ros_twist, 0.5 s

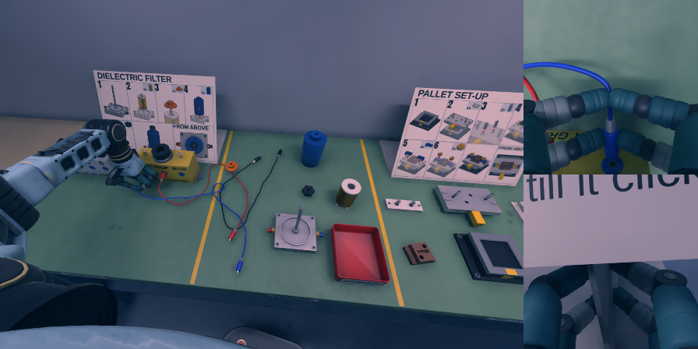R 104 -747 309, 7 -100 -2, -85 -5 -52, 0, tips 19 -9 130, 19 4 131, -19 7 130, -19 -5 131. L 439 520 38, -7 -7 -100, -15 99 -6, 0, tips 19 5 110, 19 -7 110, -19 -12 108, -19 13 108. Base. Camera 124 20 664, 59 17 -79, 28 -96 0

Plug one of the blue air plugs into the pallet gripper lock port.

right_twist: {linear: {x: 0.000, y: 0.000, z: 0.000}, angular: {x: 0.00, y: 0.00, z: 0.00}}
right_gripper: {position: 0.000}
right_thumb: {thumb_x: 0.000, thumb_y: 0.000, thumb_z: 0.000}
right_index: {index_x: 0.000, index_y: 0.000, index_z: 0.000}
right_middle: {middle_x: 0.000, middle_y: 0.000, middle_z: 0.000}
right_ring: {ring_x: 0.000, ring_y: 0.000, ring_z: 0.000}
left_twist: {linear: {x: 0.013, y: 0.003, z: 0.000}, angular: {x: 0.00, y: 0.00, z: 0.00}}
left_gripper: {position: 0.000}
left_thumb: {thumb_x: 0.000, thumb_y: 0.000, thumb_z: 0.000}
left_index: {index_x: 0.000, index_y: 0.000, index_z: 0.000}
left_middle: {middle_x: 0.000, middle_y: 0.000, middle_z: 0.000}
left_ring: {ring_x: 0.000, ring_y: 0.000, ring_z: 0.000}
cmd_vel: {linear: {x: 0.000, y: 0.000}, angular: {z: 0.000}}
